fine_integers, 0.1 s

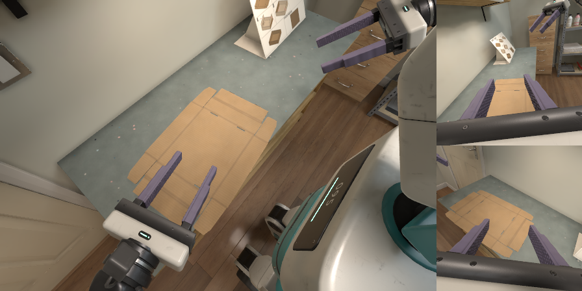R 320 -318 344, 66 47 -59, 56 -83 -3, 88. L 370 102 315, 29 -92 -27, -96 -29 -3, 66. Base. Camera 237 179 688, 30 -34 -89, -76 -65 -1
32005,-31775,34419,-24590,-7301,-12339,8800,37015,10238,31550,16413,-12448,12752,6561,0,0,0

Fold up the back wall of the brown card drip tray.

35566,-28895,31953,-24387,-8858,-11805,6977,37739,7121,29208,16952,-13069,12134,6562,-8,-1,0
